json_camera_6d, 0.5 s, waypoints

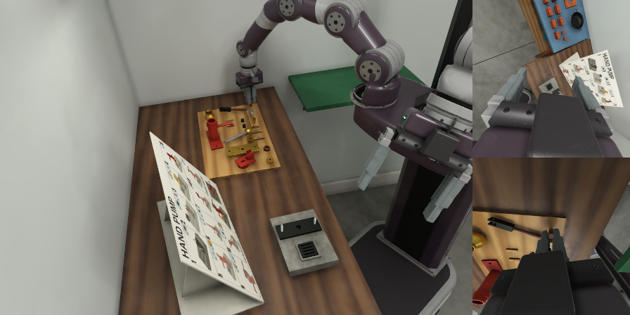R 58 -232 1428, 8 75 66, 91 -32 26, 10. L 242 57 533, -35 86 38, -89 -44 16, 94. Base. Camera 815, -8 -75 -66
{"right": {"position": [0.058, -0.232, 1.428], "rotation": [-0.408, -0.579, 0.706, 0.910, -0.324, 0.260], "gripper": 0.010}, "left": {"position": [0.242, 0.057, 0.533], "rotation": [-0.302, 0.278, -0.912, -0.886, -0.435, 0.161], "gripper": 0.094}, "base": [0.000, 0.000, 0.000]}

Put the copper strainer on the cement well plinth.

{"right": {"position": [0.080, -0.197, 1.341], "rotation": [-0.368, -0.573, 0.732, 0.919, -0.346, 0.190], "gripper": 0.000}, "left": {"position": [0.242, 0.057, 0.533], "rotation": [-0.302, 0.279, -0.912, -0.886, -0.435, 0.160], "gripper": 0.094}, "base": [0.000, 0.000, 0.000]}
